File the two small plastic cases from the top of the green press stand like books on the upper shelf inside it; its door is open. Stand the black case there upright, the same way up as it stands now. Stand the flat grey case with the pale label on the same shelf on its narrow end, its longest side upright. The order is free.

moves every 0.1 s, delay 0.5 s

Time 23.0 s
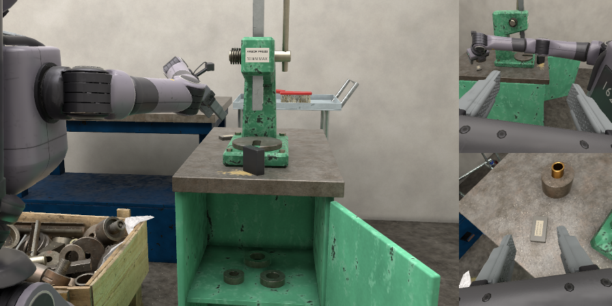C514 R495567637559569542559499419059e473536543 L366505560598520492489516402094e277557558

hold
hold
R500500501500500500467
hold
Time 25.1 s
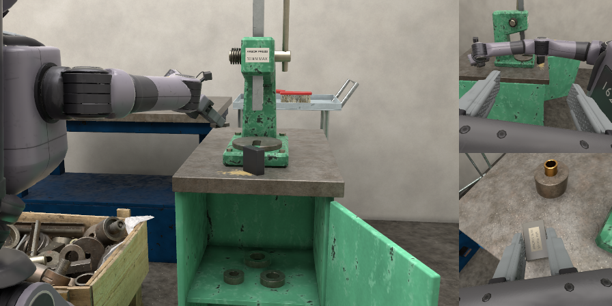C514 R495570637564565541554500416031e473535543 L366505560598520492489516402094e277557558

R486501485510511507500
R486501483511512508500
R485501482512513509500e512503490
R486500481513513510500
R487499479512513510500
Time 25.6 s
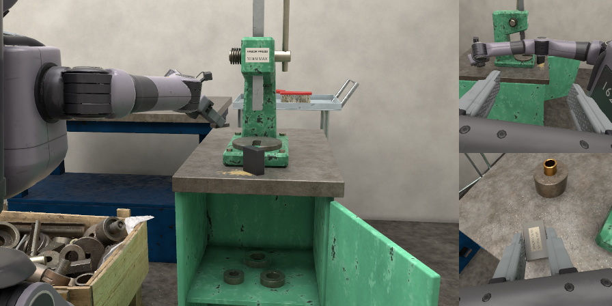C514 R493570636564565541551505414031e474536542 L366505560598520492489516402094e277557558

R487499478512513510500
R488498478512512510500
R490497476511512511500
R491495475511512511500e514497487
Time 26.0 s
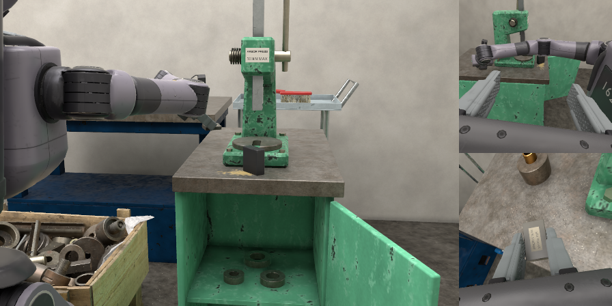C514 R487570629564565542534525409031e479538538 L366505560598520492489516402094e277557558

R491495473511512512500e514495487
R492494472510512512500e515496485
R494494470509512513500e514500484
R496492468510512513500e516501480
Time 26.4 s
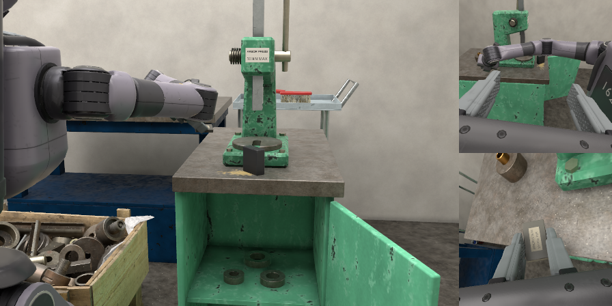C514 R482569621562566543515543411031e483540535 L366505560598520492489516402094e277557558

R498491465509511514500e517501477
R500490462508511514500
R502489460508511514500
R504488456507511515500
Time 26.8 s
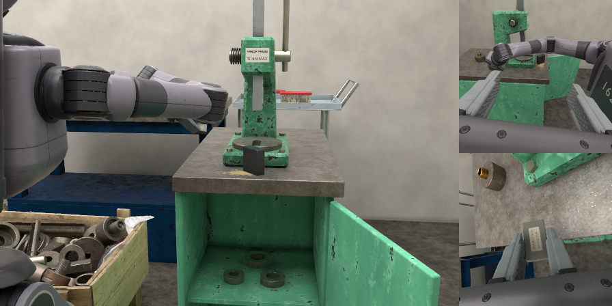C514 R477567608558569543488560420031e490539527 L366505560598520492489516402094e277557558

R507489454506511516500
R508491460504509513500e515496463
R507493467502506511500e510508468
R507494470502505510500e504517474
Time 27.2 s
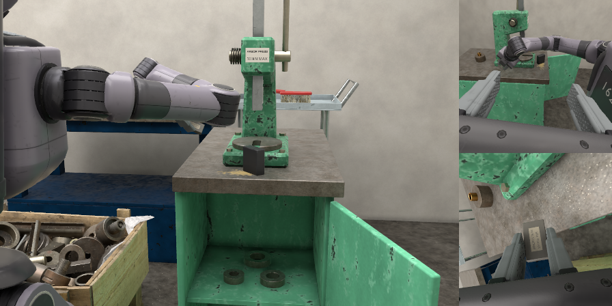C514 R476563593551574545464565434031e498539515 L366505560598520492489516402094e277557558

R509495471502505508500e503519474
R509495473501504507500e503514474
R509496474500504506500e503509474
R509497474501504506500e501507473
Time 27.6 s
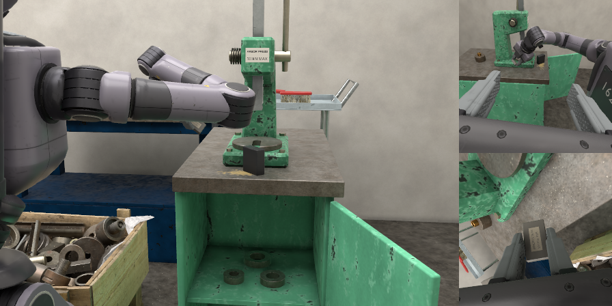C514 R479558575542579545442561446031e504539500 L366505560598520492489516402094e277557558

R509497474501503506500e499512473
R511497473500503506500
R512499471500504507500e491531482
R513500471500504507500e492525477
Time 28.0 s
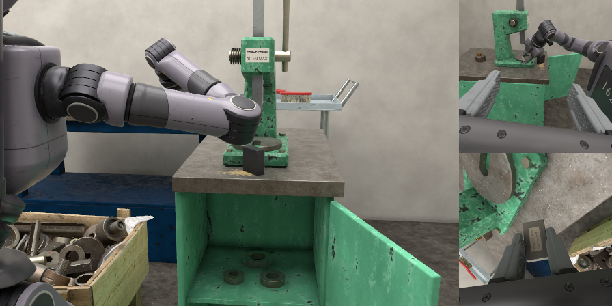C514 R482556563534582545432555451031e505544488 L366505560598520492489516402094e277557558

R515502468500504506500e491518469
R517505464500503506500e488517462
R519509461500504507500e483520458
R521514458500504508500e475526457
